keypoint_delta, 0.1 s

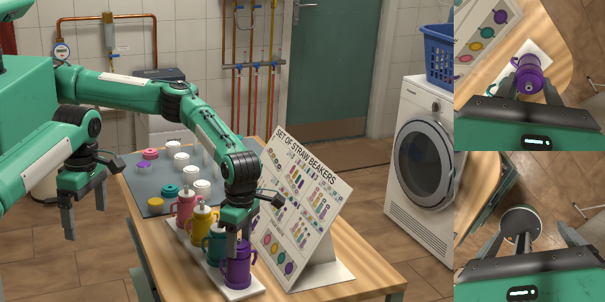R -278 604 988, 0 100 0, -30 0 -95, 110. L 41 755 1121, 0 100 0, -52 0 -86, 55. Base. Camera 873, 1 41 91, 100 -2 0

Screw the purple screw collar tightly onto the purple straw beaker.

R501500500499501500499501500 L499506501489500523513500476 B500500500
